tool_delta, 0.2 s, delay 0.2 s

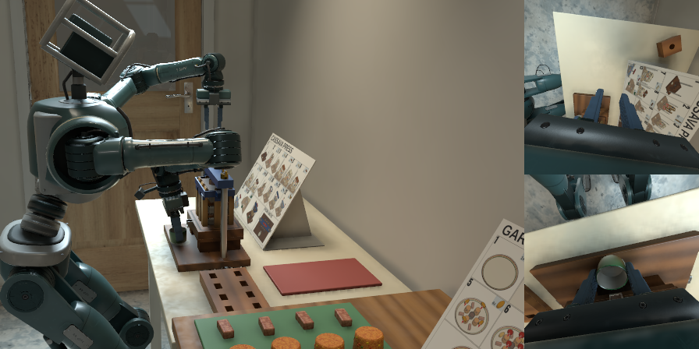R -225 606 1612, 16 99 4, -28 1 96, 49. L -153 356 1964, 0 100 0, 99 0 15, 30. Base. Camera 658, 1 26 97, 100 -3 0

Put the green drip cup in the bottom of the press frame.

R493500507500500500492 L500500500 B500500500
